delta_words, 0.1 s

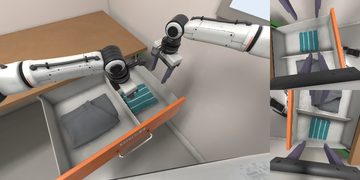R 117 458 447, -8 99 13, -53 -15 83, 81. L -24 477 341, 15 96 24, 54 12 -83, 24. Base. Head -9 53. Camera 1319, 0 80 61, 100 0 0

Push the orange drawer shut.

R right 2 up 19 near 6 tipnear 1 cw 1 open 11 L left 5 up 5 near 32 tipnear 2 close 4 B500500500
